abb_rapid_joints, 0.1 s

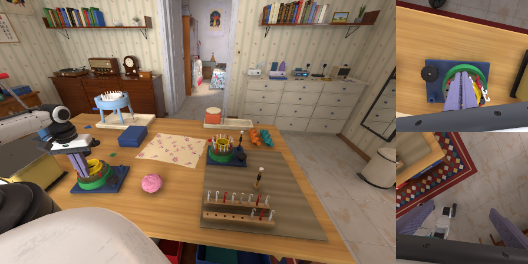R joints 129 46 -100 93 -62 107 -132, 432 -250 384, 0 0 -100, 0 -100 0, 128. L joints 93 123 -98 87 89 -84 -158, 124 702 103, -1 0 -100, -85 53 0, 3. Torso joints 381. Base. Head 46 32. Camera 133 64 572, 59 61 -52, 72 -70 0
T_ROB_R: MoveAbsJ [128.9,46.2,-99.9,92.7,-62.0,106.9,-131.6], vmax, fine, tool0;
T_ROB_R: g_MoveTo 128.0;
T_ROB_L: MoveAbsJ [92.8,123.5,-98.4,87.2,88.6,-84.1,-158.1], vmax, fine, tool0;
T_ROB_L: g_MoveTo 2.8;
Set_torso [380.6];
Set_base [0.0,0.0,0.0];
Set_head [45.7,31.6];

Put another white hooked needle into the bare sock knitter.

T_ROB_L: MoveAbsJ [93.0,123.4,-99.6,87.0,88.6,-83.1,-158.2], vmax, fine, tool0;
T_ROB_L: g_MoveTo 0.0;
Set_head [45.6,31.7];
